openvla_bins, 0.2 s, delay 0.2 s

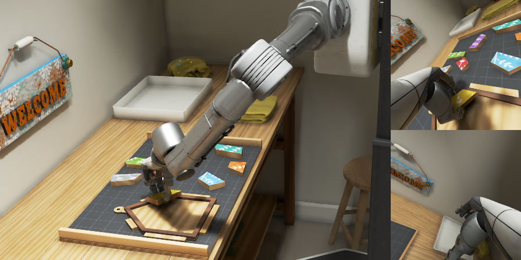R -52 -441 2009, 6 92 40, -88 -14 46, 104, tips 9 -10 133, 25 112 135, 7 113 135, -11 113 131. L -90 175 1727, 6 92 40, 49 31 -81, 31, tips 15 -26 134, 25 -74 135, 7 -74 135, -11 -46 60. Camera 890, -6 -92 -40

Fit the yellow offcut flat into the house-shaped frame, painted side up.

128 128 128 128 128 128 255 128 128 128 128 128 128 128 128 128 128 128 128 128 131 129 128 128 128 40 128 128 128 128 128 128 128 128 128 128 128 128
